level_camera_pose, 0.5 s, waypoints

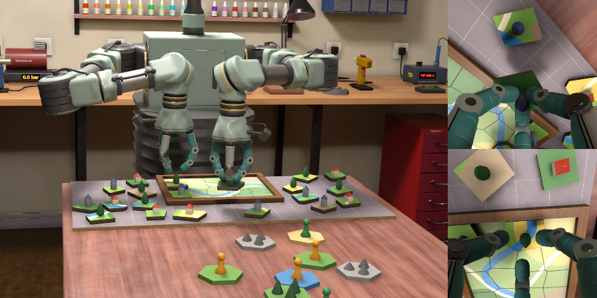R -111 476 1808, -1 100 0, 37 0 93, 35, tips 0 -26 147, 23 13 147, -22 13 146. L 30 464 1669, 0 100 0, -7 0 -100, 10, tips 0 12 145, 11 -6 145, -12 -6 146. Base. Camera 1299, 1 23 97, 100 -3 0
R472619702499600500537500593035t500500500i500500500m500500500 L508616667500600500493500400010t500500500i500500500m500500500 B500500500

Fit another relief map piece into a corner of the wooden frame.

R465618696499600500552500585036 L518615680500600500576500435000t500491496i488506493m512507493
